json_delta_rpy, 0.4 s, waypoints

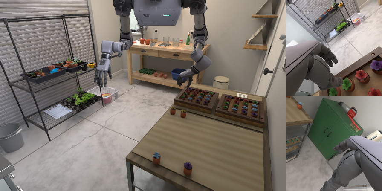R 259 -291 214, 0 0 -100, 100 0 0, 96, tips 15 -12 123, 26 105 124, 5 106 125, -16 106 122, -40 102 103. L 41 202 124, -3 -6 -100, 35 93 -6, 39, tips 15 -20 125, 23 -74 126, 5 -74 125, -11 -40 63, -27 -39 56. Base. Camera 1174 149 622, -86 -19 -46, -21 98 -2

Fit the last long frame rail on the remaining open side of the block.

{"right": {"position": {"x": 0.5, "y": 0.4, "z": 0.1}}, "left": {"position": {"x": 83.7, "y": 41.6, "z": 43.2}, "rotation": {"roll": -0.2, "pitch": 0.1, "yaw": 0.0}, "grip": 0.68, "thumb": {"thumb_x": 0.0, "thumb_y": 13.6, "thumb_z": 0.0}, "index": {"index_x": 1.3, "index_y": -12.2, "index_z": 0.0}, "middle": {"middle_x": 0.0, "middle_y": -13.6, "middle_z": 0.1}, "ring": {"ring_x": -0.2, "ring_y": -0.3, "ring_z": 1.7}, "little": {"little_x": -0.1, "little_y": 0.5, "little_z": 2.4}}}
